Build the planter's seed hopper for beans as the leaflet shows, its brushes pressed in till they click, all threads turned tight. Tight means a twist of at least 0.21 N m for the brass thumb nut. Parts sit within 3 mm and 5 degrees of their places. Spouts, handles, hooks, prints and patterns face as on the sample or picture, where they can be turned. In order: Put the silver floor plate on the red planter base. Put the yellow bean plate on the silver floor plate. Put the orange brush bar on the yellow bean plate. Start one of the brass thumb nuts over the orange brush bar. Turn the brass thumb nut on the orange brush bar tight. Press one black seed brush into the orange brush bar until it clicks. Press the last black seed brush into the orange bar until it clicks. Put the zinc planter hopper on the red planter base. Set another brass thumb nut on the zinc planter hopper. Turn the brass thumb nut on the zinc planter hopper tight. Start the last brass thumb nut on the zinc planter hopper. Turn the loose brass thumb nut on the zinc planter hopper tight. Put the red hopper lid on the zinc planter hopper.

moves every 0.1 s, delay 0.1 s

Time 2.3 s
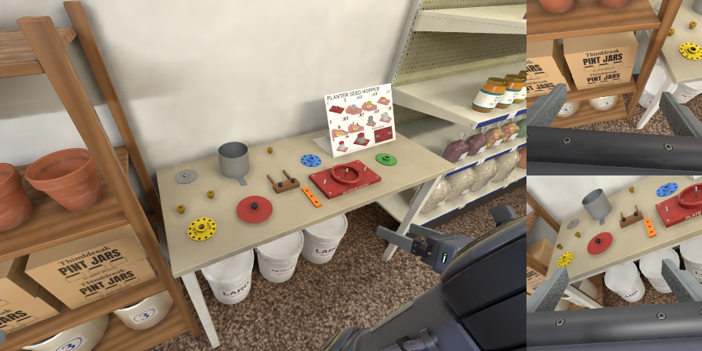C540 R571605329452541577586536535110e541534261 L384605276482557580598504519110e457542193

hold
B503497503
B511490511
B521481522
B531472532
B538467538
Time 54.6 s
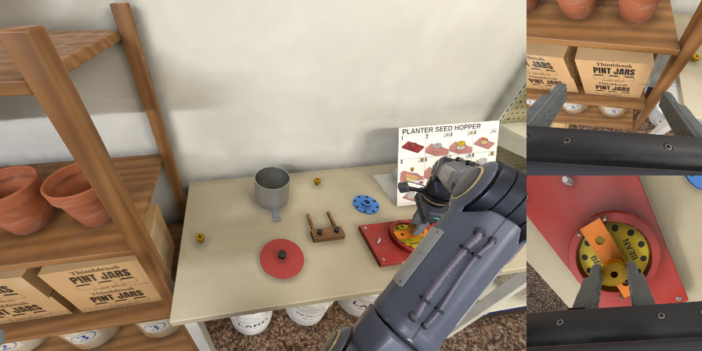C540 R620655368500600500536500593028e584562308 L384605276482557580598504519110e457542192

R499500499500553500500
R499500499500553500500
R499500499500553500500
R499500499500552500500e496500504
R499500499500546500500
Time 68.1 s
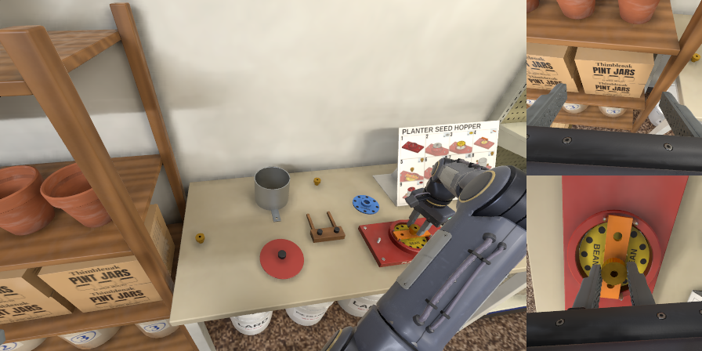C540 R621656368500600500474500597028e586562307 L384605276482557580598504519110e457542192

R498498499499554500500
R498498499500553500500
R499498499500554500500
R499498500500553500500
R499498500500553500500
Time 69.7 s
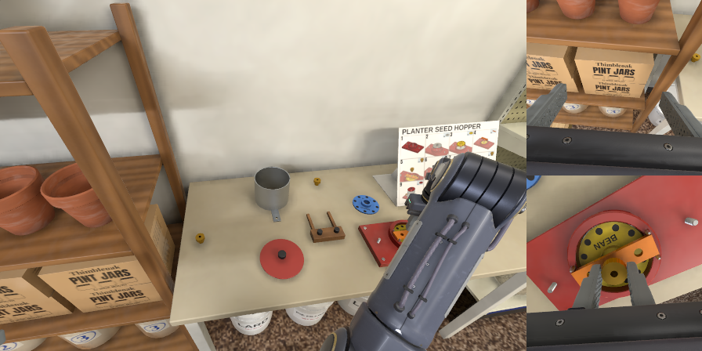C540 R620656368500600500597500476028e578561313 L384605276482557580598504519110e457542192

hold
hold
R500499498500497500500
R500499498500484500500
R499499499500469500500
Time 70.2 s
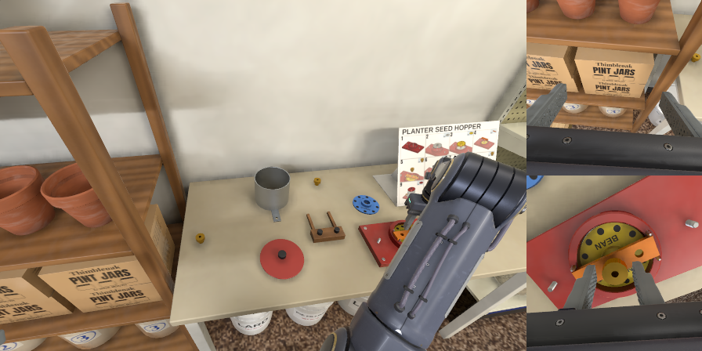C540 R620656368500600500598500481041e578561313 L384605276482557580598504519110e457542192

R499499499500458500500
R499499499500450500500e509502493
R500499499500447500500
R500499499500446500500
R500499499500447500500
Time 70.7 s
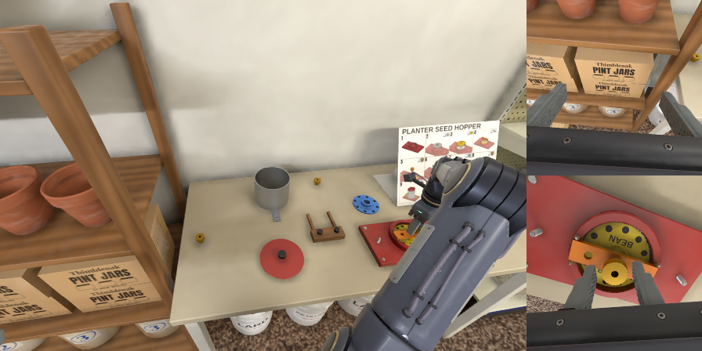C540 R620656368500600500578500563041e581561310 L384605276482557580598504519110e457542192

R499499499500446500500
R499499500500446500500
R500499500500446500500
R500499499500446501500e510503493
R499499499500445500500
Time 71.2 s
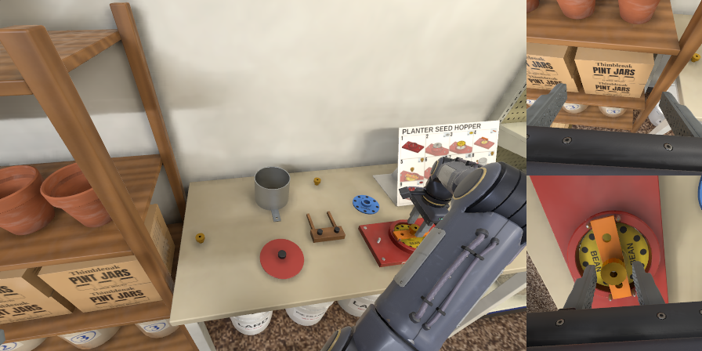C540 R621656368500600500489500599041e584562308 L384605276482557580598504519110e457542192

R499499499500446500500
R499500499500447500500
R500499499500447500500
R499499499500446500500e509505494
R499499499500446500500
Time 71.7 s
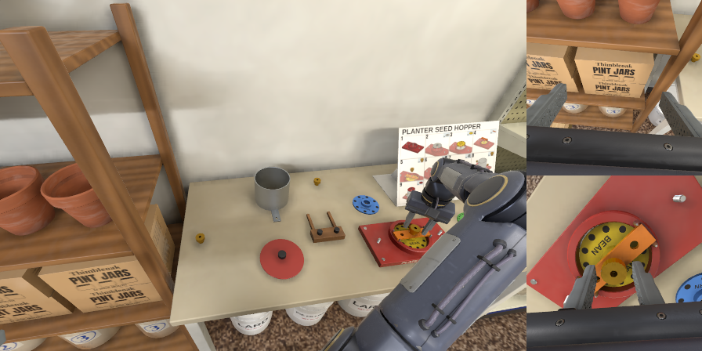C540 R620656368500600500410500543041e588563305 L384605276482557580598504519110e457542192

R500499499500447500500
R500499500500447500500
R499499500500447500500
R499499499500447500500e508505494
R499499499500448500500
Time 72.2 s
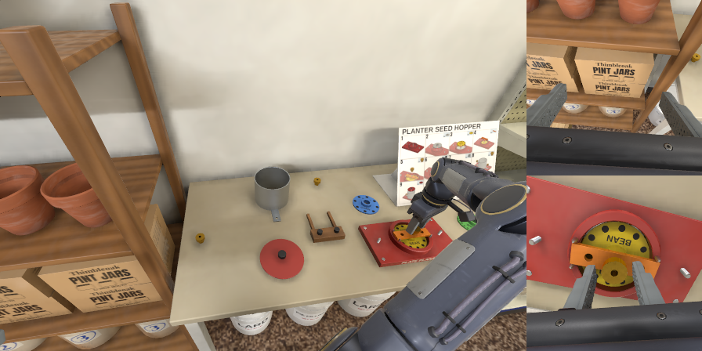C540 R620656368500600500415500447041e592566302 L384605276482557580598504519110e457542192

R500500499500452500500
R499499499500461500500
R499499499500478500500
hold
hold
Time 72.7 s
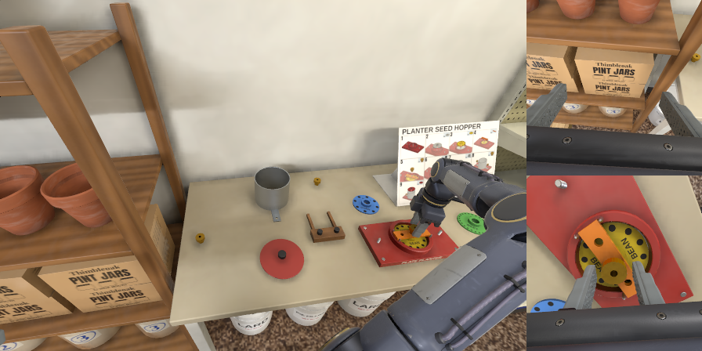C540 R620656368500600499467499406041e596568300 L384605276482557580598504519110e457542192

R499499500500500500460
R499499500500500500460
R499499499500500500460
hold
hold
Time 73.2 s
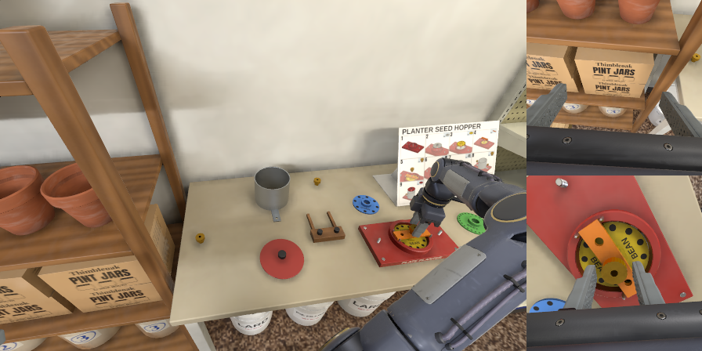C540 R620656368500600499467499406034e596568300 L384605276482557580598504519110e457542192

R500499499500500500471
R500499499500503500500
R499499499500517500500
R499499499500533500500e497497501
R499499499500545499500
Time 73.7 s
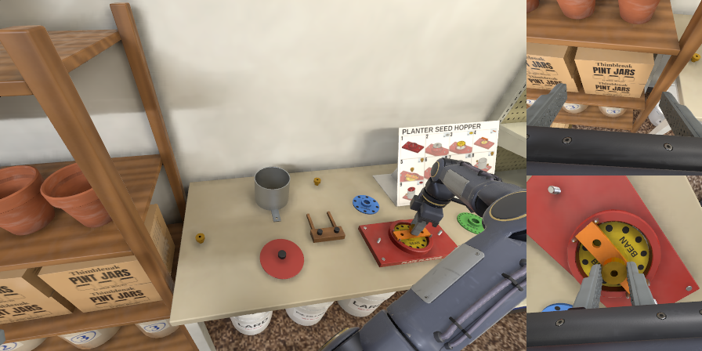C540 R620656368500600499451499413028e595567300 L384605276482557580598504519110e457542192

R499499499500551499500
R499499499500553500500
R499499499501554500500
R499499499500553500500e494497503
R499499499500554500500
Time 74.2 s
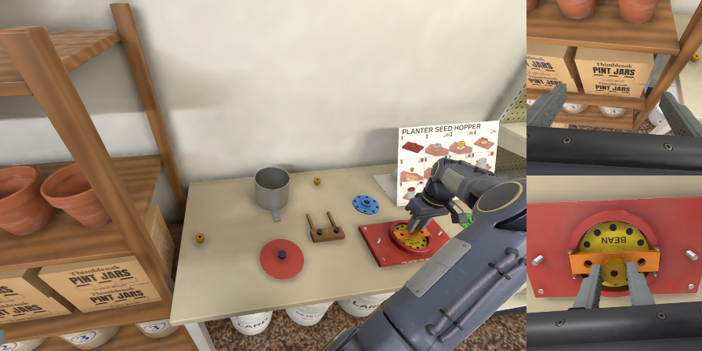C540 R620656368500600500402500480028e591565303 L384605276482557580598504519110e457542192

R499499499500554500500
R499499499500555500500
R499499499500555500500
R499498499500554500500e495497504
R499498499500554500500
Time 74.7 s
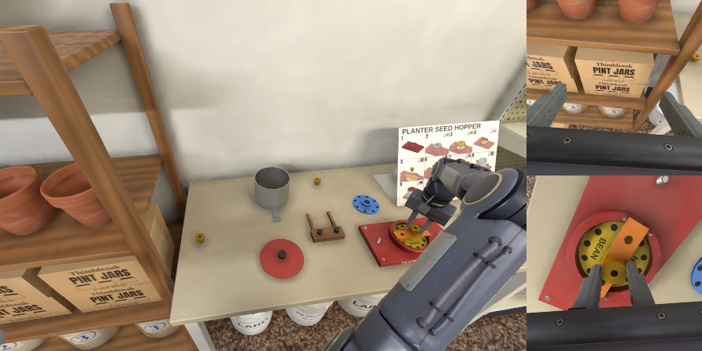C540 R621656368500600500439500579028e587563305 L384605276482557580598504519110e457542192

R498498499500554500500
R498498499500554500500
R498498499500553500500
R498498499500554500500
R498498500500553500500e495500504
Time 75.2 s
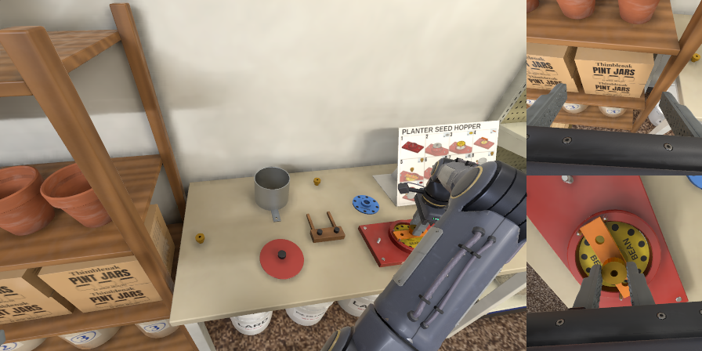C540 R621656368500600500535500594028e584562308 L384605276482557580598504519110e457542192

R498498500500553500500
R499498500500554500500
R499498500500549500500
R499498499500544500500
R499498499500539500500
